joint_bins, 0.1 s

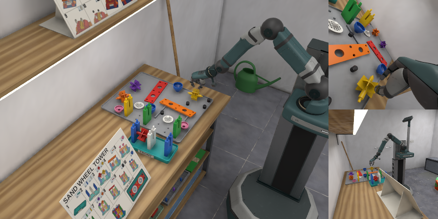R joints 92 47 104 -15 -17, 40 -617 99, -19 -14 -97, 20 -97 10, 10, tips 15 28 124, 16 63 125, 6 44 74. Torso joints 674. Base. Camera 1517 78 1332, -64 -39 -66, -55 84 3

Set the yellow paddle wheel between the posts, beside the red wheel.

128 128 128 128 128 14 128 128 128 128 128 128 128 128 128 128 128 128 128
